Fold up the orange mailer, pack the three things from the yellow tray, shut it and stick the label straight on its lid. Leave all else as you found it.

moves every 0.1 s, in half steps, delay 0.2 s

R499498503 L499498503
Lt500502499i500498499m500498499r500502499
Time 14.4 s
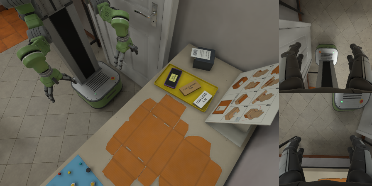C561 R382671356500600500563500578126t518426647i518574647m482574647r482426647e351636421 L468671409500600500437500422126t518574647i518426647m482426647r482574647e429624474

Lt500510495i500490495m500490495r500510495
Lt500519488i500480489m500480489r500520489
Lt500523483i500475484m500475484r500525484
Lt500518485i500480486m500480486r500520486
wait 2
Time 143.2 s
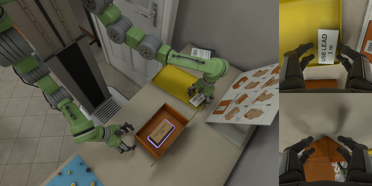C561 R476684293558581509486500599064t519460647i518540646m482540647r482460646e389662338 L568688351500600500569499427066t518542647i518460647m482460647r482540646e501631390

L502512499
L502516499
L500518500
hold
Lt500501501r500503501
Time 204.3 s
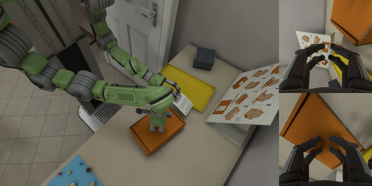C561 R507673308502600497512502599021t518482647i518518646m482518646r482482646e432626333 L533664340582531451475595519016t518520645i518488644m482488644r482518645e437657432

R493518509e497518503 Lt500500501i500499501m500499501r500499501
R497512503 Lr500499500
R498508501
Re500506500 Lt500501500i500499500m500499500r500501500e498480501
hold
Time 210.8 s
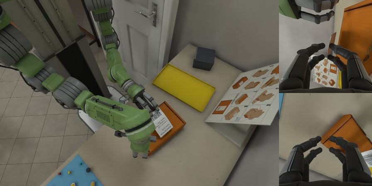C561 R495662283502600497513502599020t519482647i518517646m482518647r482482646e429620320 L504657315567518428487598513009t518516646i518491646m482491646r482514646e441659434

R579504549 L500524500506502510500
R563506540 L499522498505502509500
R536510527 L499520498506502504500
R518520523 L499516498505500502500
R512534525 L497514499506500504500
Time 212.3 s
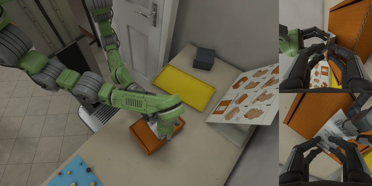C561 R516674299502600497513503599017t519482646i518515645m482518646r482483646e442620326 L505667314562531428478595521011t518519647i518491646m482491646r482516647e441659432

Ri500507503 Lt500500501i500491501m500492501r500500499
Ri500507504r500499501 Lt500501501
Ri500508504
Rt499500501 Lt500501500
Ri500509504
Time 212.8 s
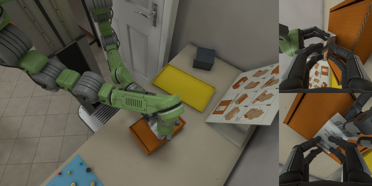C561 R516674299502600497513503599017t519482646i518515646m482518646r482483647e442620326 L504667314562531428478595521018t518518647i518483647m482483647r482517647e441659432

Ri500510504 L500502500
hold
Rt500499500i500510504r500498500
Ri500511504
hold
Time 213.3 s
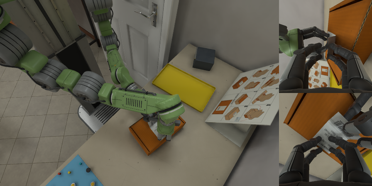C561 R516674299502600497513503599017t518483647i518515646m482518647r482482647e443620326 L505667314562531428477595521020t518518647i518483647m482483647r482517647e441659432

Ri500512504
Ri500513504 L493498505
R494516502500500500500t500499500 L490496513
Ri500514504r500501500 L488494520
L489492526
Ri500515505m500500501e494514502 L504492539e485482532
Rt500499501 L527492547500498500500
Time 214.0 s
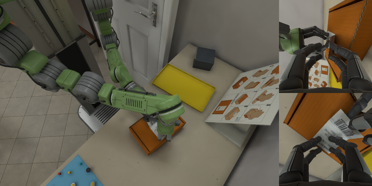C561 R516674299502600498513502599017t518482646i518516646m482518646r482482647e442620326 L503667318562531428477595521020t518518647i518483647m482483647r482517647e440658436

Ri500516505 L552494551500488500500
Rm500499500 L570494552502478499500
Ri500516504 L582492552503472501500
Rt501500500 L584494551503470501500
Ri500517504 L576494546500472500500
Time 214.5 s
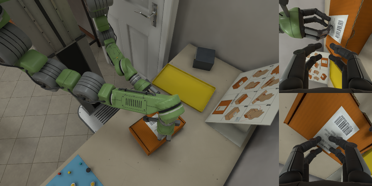C561 R516674299502600497513502599018t518482647i518516646m482518647r482482647e442621326 L517665332571532437474595519020t518518647i518483647m482483647r482517647e435655438

L559494535500478500500
Rt500499500 L533496519502486499500
Ri500517504
hold
Rt500499500i500518504
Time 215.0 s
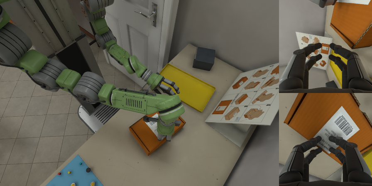C561 R516674298502600497513502599018t519482647i518517646m482518647r482482647e442621326 L530664340580533450471594515020t518518647i518483647m482483647r482517647e436656434

hold
hold
R494506502i500518504 L507496502t500505500i500495500m500495500r500505500
R493494505 L515492501t500510500i500489500m500489500r500511500
R485488517 L522488500t500515500i500484500m500484500r500516500
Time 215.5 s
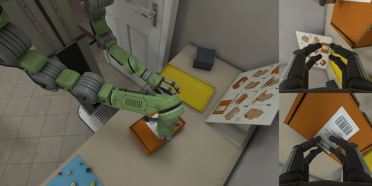C561 R516674298502600497513502599021t519482647i518518647m482518647r482482647e442621326 L530664340580533450471594516020t518518647i518482647m482483647r482518647e436656433

R475488529i500507501 L524484501t500514500i500485500m500485500r500515500
R471496535t500501500i500490498 L524482501
R473506534i500485497 L524482501
R482514520i500486497 L524484501
R494518507i500492498 L525484499
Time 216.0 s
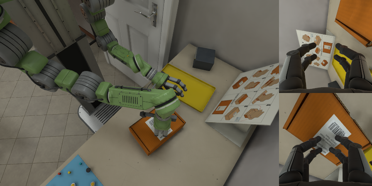C561 R511673305502600497513503599032t519482647i518529649m482517647r482482647e436625330 L537660340580533450471595515054t518536647i518465647m482465647r482535647e438656429

R498514501 L525486499
R497508499i500498500 L523488499
R496498500i500498500m500501500 L515492501
R493488505 L506496500
R482486520i500498500 L500496500
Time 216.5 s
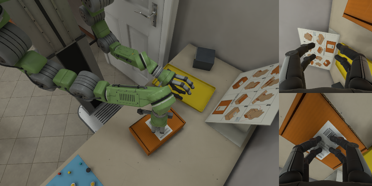C561 R510674307502600497513502599021t519483647i518519647m482517647r482482647e436625331 L544657340580533450471595515056t518536647i518464647m482464647r482536647e441655425

R472494532i500499500
R476508527i500501500
R490516513i500501500
R497516503
R499510498
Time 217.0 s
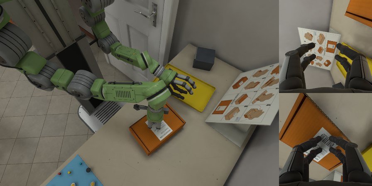C561 R505674312502600497513503599019t519482647i518518646m482518647r482482647e431628334 L545656340580533450471595515056t518536647i518464647m482464647r482536647e442655424

hold
Rt499499500
hold
Ri500500501
hold
Rt500499501r500499501
R498506501t500495501i500504501m500504501r500495501
R498494501t500488501i500511501m500511501r500489501
R495476498t500480500i500520500m500518500r500481500
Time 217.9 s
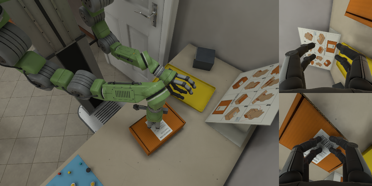C561 R505674312502600497513502599022t518481647i518518646m482519647r482481647e431628334 L545656340580533450471594516056t518536647i518464647m482464647r482536647e442655424

R483456489497500497500t500483500i500519500m500518500r500481500
R463448478493500494500t500492499i500511499m500511499r500489499
R443454464491500493500i500503500m500504500r500496500
R427460451487500490500
R421464447486500491500i500499500r500501500
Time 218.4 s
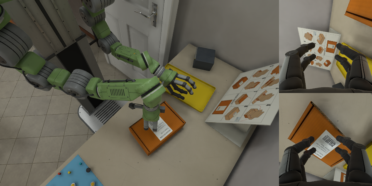C561 R499665307506600493513506599058t518463646i518537647m482537647r482463647e425626334 L545656340580533450471594515056t518536647i518464647m482464647r482536647e442655425

R422466444486500491500
R422466444486500491500e442524501
R423466446486500491500e449526501 Le502500499
R435470455486500492500
R450476466490500495500
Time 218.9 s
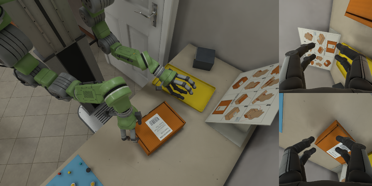C561 R479655292517597480514518597057t518464646i518536647m482536647r482464647e408633334 L545656340580533450471594516056t518536647i518464647m482464647r482536647e442656424

R471488481495502498500
hold
hold
hold
hold
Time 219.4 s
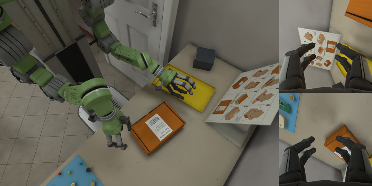C561 R472652287519595476515522596057t518464646i518536647m482536647r482464647e404634334 L545656340580533450471594516056t518536647i518464647m482464647r482536647e442655424

hold
hold
hold
R498500501
hold
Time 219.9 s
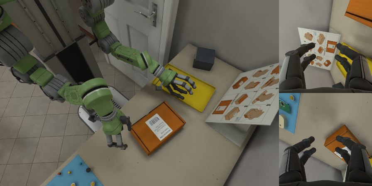C561 R472652287519595476515522596057t518464646i518536647m482536647r482464647e404634334 L545656340580533450471594516056t518536647i518464647m482464647r482536647e442655424

hold
hold
hold
hold
hold
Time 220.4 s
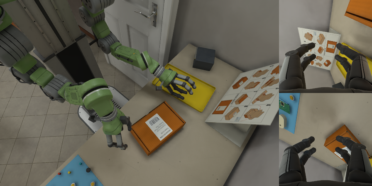C561 R472652287519595476515522596057t518464646i518536647m482536647r482464647e404634334 L545656340580533450471594516056t518536647i518464647m482464647r482536647e442655424

done
